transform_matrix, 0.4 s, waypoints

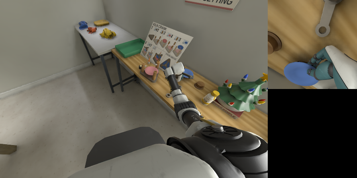R 510 -610 46, 39 -87 -29, -12 27 -96, 2, tips 15 38 125, 24 54 127, 6 55 126, -10 40 66, -22 39 60. Base. Camera 64 -26 615, 59 -16 -79, -27 -96 0
matrix: -0.912 -0.120 0.392 0.510 -0.410 0.267 -0.872 -0.610 0.000 -0.956 -0.293 0.046; gripper: 0.002; thumb: 0.015 0.038 0.125; index: 0.024 0.054 0.127; middle: 0.006 0.055 0.126; ring: -0.010 0.040 0.066; little: -0.022 0.039 0.060
base: 0.000 0.000 0.000

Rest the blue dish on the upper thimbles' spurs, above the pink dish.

matrix: -0.912 -0.112 0.395 0.510 -0.410 0.240 -0.880 -0.610 0.004 -0.964 -0.264 0.049; gripper: 0.000; thumb: 0.019 0.071 0.109; index: 0.020 0.038 0.119; middle: 0.005 0.041 0.118; ring: -0.010 0.040 0.063; little: -0.021 0.039 0.057
